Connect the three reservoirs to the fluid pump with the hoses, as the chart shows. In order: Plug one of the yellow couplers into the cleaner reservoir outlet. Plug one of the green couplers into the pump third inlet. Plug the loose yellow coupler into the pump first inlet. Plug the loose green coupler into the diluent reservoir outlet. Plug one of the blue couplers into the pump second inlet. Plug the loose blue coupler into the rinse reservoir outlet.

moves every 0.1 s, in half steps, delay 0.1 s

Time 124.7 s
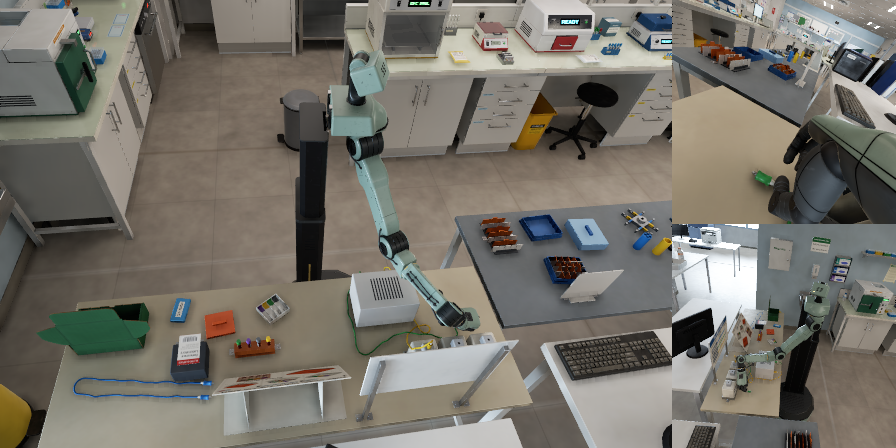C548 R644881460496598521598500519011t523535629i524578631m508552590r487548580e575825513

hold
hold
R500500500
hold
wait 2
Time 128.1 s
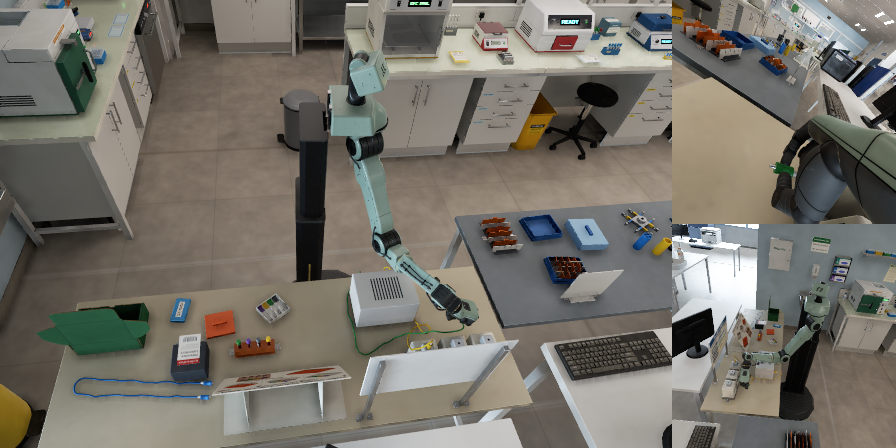C548 R643872460500600502600499507001t521541627i527569631m508554576r487551567e570834523

R497446473471520499500
R496450475470520501500
R495456476469520502500
R496460478470520503500
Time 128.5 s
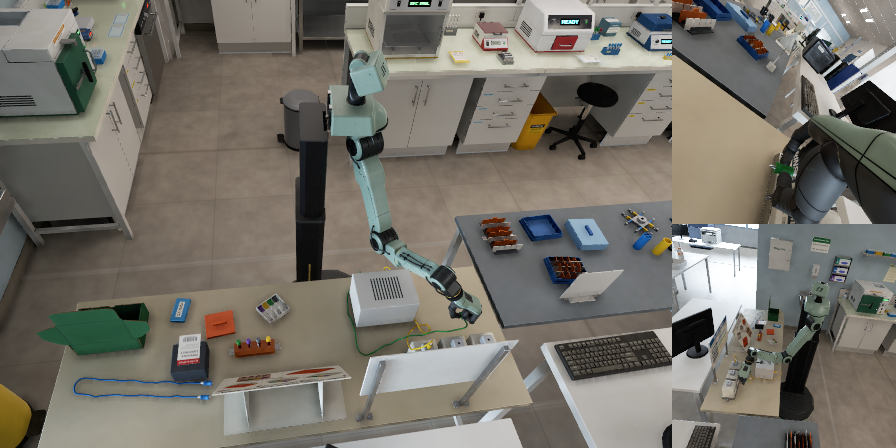C548 R642860453499598479600499492001t522541627i527569631m508554576r487551567e569837528

R495462479470520503500
R495464479469520505500
R494468481470520508500
R494470481470520508500
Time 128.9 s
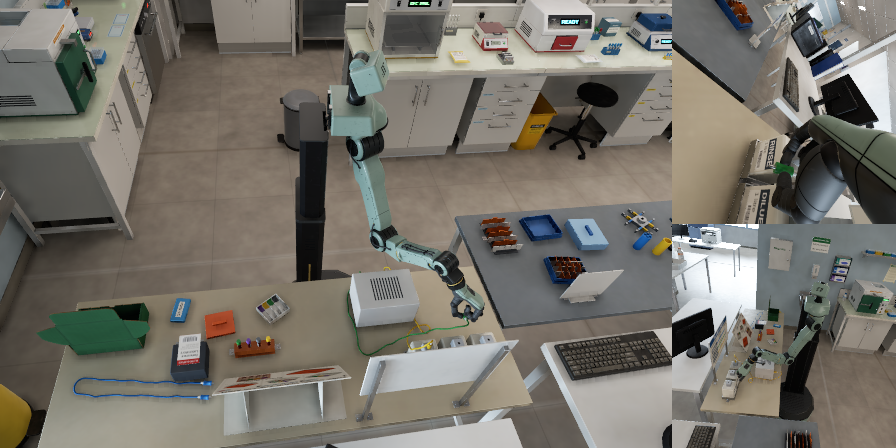C548 R640852447491591459597498476001t522541627i527569631m508554576r487551567e570839534

R494470481469520509500
R496472482470518511500t505516492i501483489m500500499
R496474482472518512500
R494476481471520513500
